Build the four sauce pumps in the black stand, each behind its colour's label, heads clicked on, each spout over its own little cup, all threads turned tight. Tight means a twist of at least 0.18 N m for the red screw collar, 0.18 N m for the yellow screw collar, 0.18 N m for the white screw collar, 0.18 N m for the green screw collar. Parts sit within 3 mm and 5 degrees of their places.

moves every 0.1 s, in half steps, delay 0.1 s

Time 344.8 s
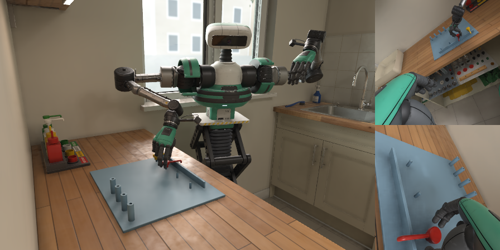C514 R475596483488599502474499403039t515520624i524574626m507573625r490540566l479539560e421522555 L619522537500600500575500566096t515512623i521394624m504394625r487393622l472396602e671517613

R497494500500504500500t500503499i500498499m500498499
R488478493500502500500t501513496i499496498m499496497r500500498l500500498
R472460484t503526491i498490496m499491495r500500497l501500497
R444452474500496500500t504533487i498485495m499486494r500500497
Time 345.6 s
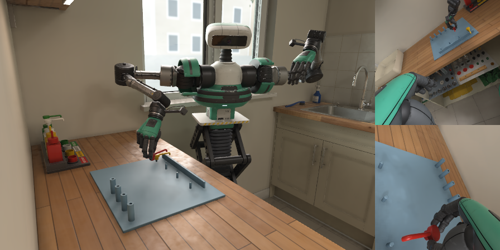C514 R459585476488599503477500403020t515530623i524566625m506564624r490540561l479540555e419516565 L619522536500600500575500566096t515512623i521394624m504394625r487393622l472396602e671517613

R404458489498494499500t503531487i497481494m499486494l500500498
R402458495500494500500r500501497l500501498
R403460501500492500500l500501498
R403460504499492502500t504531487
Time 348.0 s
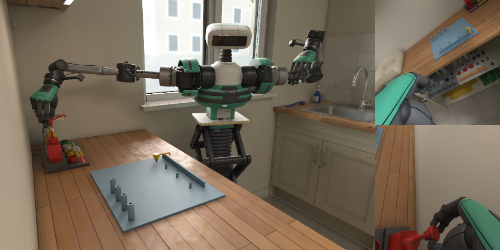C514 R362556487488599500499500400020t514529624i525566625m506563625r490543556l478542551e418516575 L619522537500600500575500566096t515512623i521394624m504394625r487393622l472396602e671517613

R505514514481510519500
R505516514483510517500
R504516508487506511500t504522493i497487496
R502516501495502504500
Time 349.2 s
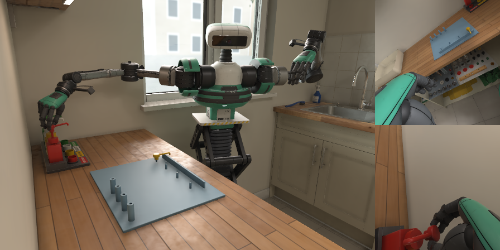C514 R363562488473595487492485402020t514530624i524565625m506563624r490543556l478542550e420516589 L619522537500600500575500566096t515512623i521394624m504394625r487393622l472396602e671517613

R499528502m500488495
R499530502
R499534502
Rt505531487i498483494m499486494
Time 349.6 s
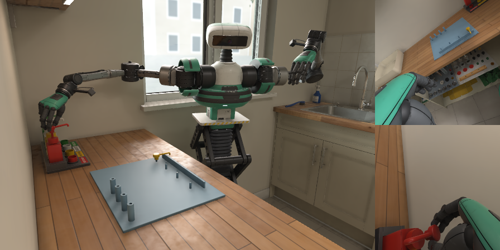C514 R363563489473595486492483402019t513531623i524566625m506564624r490543556l478542550e420516589 L620522537499600500575501566096t515512623i521394624m504394625r487393622l472396602e671517613

hold
R496512499
R496500499
R496492499
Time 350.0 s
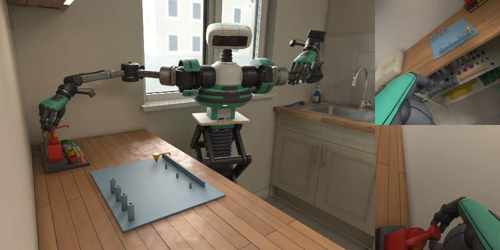C514 R363565489473595487492484402019t513531623i524566625m505564624r490543556l478542550e420516589 L619522537499600500575501566096t515512623i521394624m504394625r487393622l472396602e671517613

R497488500
R499488502t504524491i498486496m501490496
Rt504521493i498488497m501491497
hold
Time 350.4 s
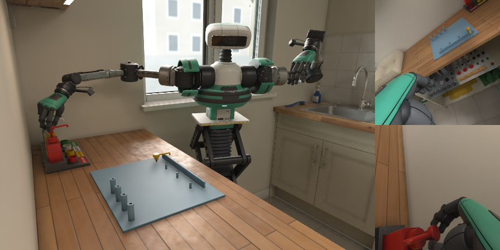C514 R362563489473596488492485401019t513530623i524566625m505563624r490543556l478542550e420516589 L619522536500600500575500566096t515512623i521394624m504394625r487393622l472396602e671517613

Rt503522492
hold
R500500500501502498500
R503504500501508498500e500500500
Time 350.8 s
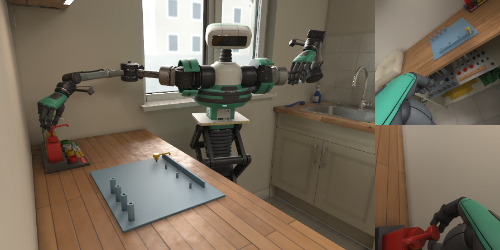C514 R362563489473596488492485401020t514530624i525566625m506563624r490543556l478542550e420516589 L619522536500600500575500566096t515512623i521394624m504394625r487393622l472396602e671517613

R503508500500514500500
R500506500
R500502500500504500500
hold
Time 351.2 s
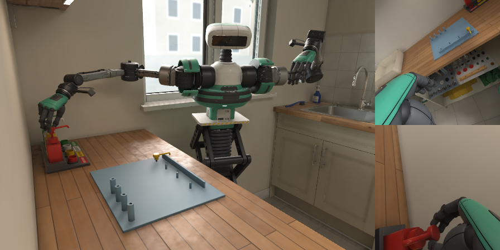C514 R363564489473596489485485402020t514530624i525566625m506563624r490543556l478542550e420515589 L619522537500600500575500566096t515512623i521394624m504394625r487393622l472396602e671517613

hold
hold
hold
R499500502
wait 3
Rt501511497i499494498m500495498
R499502502502498501500t499500500i500499500m500499500
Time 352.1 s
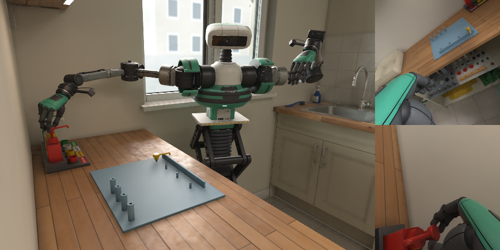C514 R362564489473596490485485402020t514530624i525566625m506563624r490543556l478542550e420515590 L619522537500600500575500566096t515512623i521394624m504394625r487393622l472396602e671517613

R500502503500500500500t500499500i500501500m500501500
R500502500500502500500t500499500i500502500m500502500
Rt500499500i500503500m500502500
R500496500500498500500t500498500i500503500m500503500
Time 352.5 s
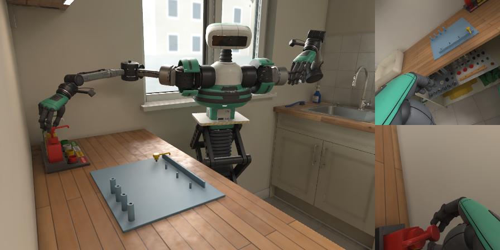C514 R362564489472596490485485402024t513528624i525568626m506565624r490543556l478542550e420515590 L619522537500600500575500566096t515512623i521394624m504394625r487393622l472396602e671517613

R503472500t501492500i499507500m500509500r500498504l501498502
R511448498501500498500t501492500i499505500m500508501r500499504l501498505
R538444498504500498500r500498507l500499504
R565452496504496498500r500500504l500499506
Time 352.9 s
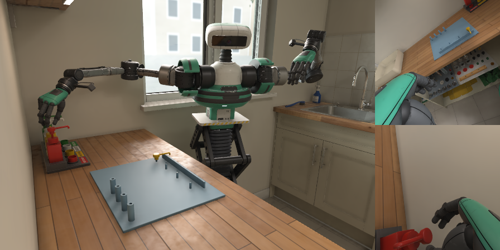C514 R364557489473596490485486402039t514520624i524575626m506574625r490542559l479540554e420514590 L619522537500600500575500566096t515512623i521394624m504394625r487393622l472396602e671517613

R581472495505494496500t501499500r500500503
R582496496505496496500r500500502l501500504
R565522496502496497500r500500502
R542538496502496497500
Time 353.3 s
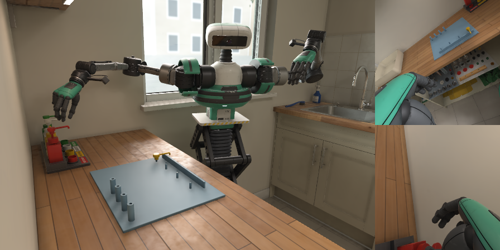C514 R381553488475596492488489401040t515519624i524575626m506574625r490541564l479539559e422509595 L619522537500600500575500566096t515512623i521394624m504394625r487393622l472396602e671517613

R521528498r500499501
Rr500499501
hold
R500500500
Rr500500501
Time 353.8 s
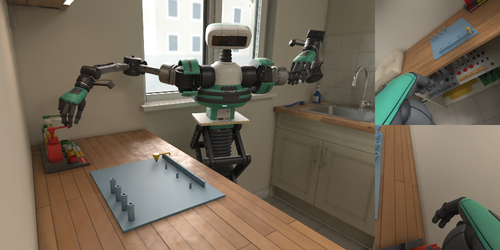C514 R385558488476597493489490401040t515519624i524575626m506574625r490540565l479539560e422508596 L619522537500600500575500566096t515512623i521394624m504394625r487393622l472396602e671517613

hold
B499502500
B496510500
B492520500
B489529500
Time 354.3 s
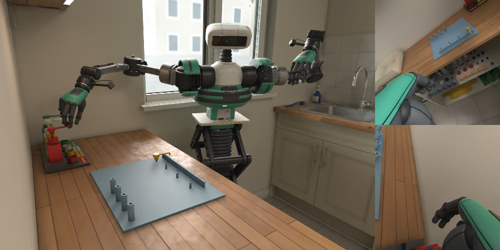C514 R386559488476597493489491401040t515519624i524575626m506574625r490540566l479539560e424509597 L619522537500600500575500566096t515512623i521394624m504394625r487393622l472396602e673517614

B487535500
B485538501
B485537501
B487534500
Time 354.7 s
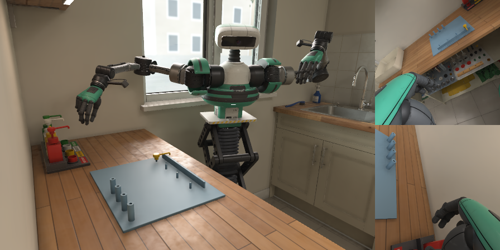C514 R400558497476597493489490401040t515519624i524575626m506574625r490540566l479539560e436509605 L634522547500600500575500566096t515512623i521394624m504394625r487393622l472396602e685517623

B490527500
B494517500
hold
hold
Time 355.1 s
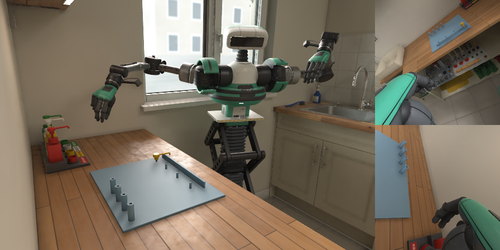C514 R410557505476597493489490401040t515519624i524575626m506574625r490540566l479539560e447509612 L644522554499600500575501566096t515512623i521394624m504394625r487393622l472396602e695517630

hold
hold
hold
hold
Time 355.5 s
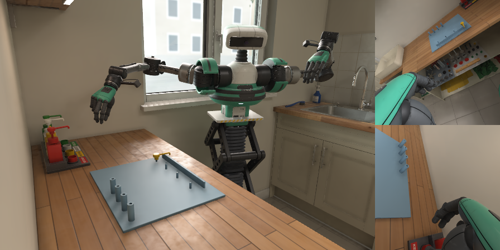C514 R409559504476597493489490401040t515519624i524575626m506574625r490540566l479539560e447509612 L643522553500600500575500566096t515512623i521394624m504394625r487393622l472396602e696517630

hold
hold
hold
hold
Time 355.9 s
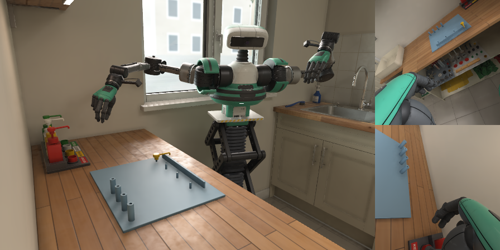C514 R410558504476597493489490401040t515519624i524575626m506574625r490540566l479539560e447509612 L644522553500600500575500566096t515512623i521394624m504394625r487393622l472396602e696517630

R522484497
R546474491
R567494487504498498500
R581524485505494496500
